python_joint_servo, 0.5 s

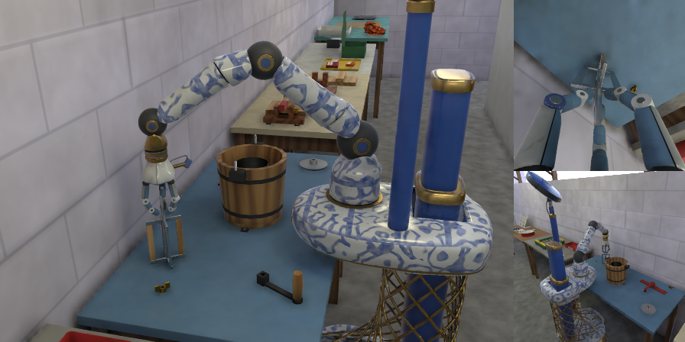R joints -17 42 4 81 -4 57 -87, 572 182 171, 0 0 -100, -32 95 0, 19, tips 0 -18 147, 15 9 146, -15 9 146. Torso joints 523. Base. Camera 2 1314 814, 23 -89 -40, -97 -24 -2
arm.servo_j([-0.291, 0.736, 0.077, 1.413, -0.062, 0.996, -1.515])
arm.gripper.move(0.019)
arm.move_thumb(0.000, -0.018, 0.147)
arm.move_index(0.015, 0.009, 0.146)
arm.move_middle(-0.015, 0.009, 0.146)
torso.move(0.523)
base.move(0.000, 0.000, 0.000)

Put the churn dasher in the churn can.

arm.servo_j([-0.292, 0.742, 0.077, 1.422, -0.064, 0.980, -1.513])
arm.gripper.move(0.011)
arm.move_thumb(0.000, -0.012, 0.147)
arm.move_index(0.010, 0.006, 0.147)
arm.move_middle(-0.010, 0.006, 0.147)
